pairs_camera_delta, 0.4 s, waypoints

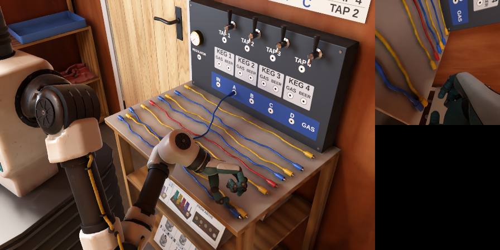R 126 202 918, 36 93 0, 85 -33 40, 14, tips 18 27 107, 17 68 108, 6 44 74, -10 41 67, -21 39 59. Base. Camera 754, -4 -81 -58

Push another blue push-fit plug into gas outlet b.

position x=+0 y=+6 z=+1 rotation rx=-2.1 ry=+0.0 rz=-1.4 grip=+1 thumb thumb_x=+0 thumb_y=+0 thumb_z=+0 index index_x=+0 index_y=+0 index_z=+0 middle middle_x=+0 middle_y=+0 middle_z=-1 ring ring_x=+0 ring_y=+0 ring_z=-1 little little_x=+0 little_y=+0 little_z=+0 | base forward=+0 left=+0 turn_left=+0.0
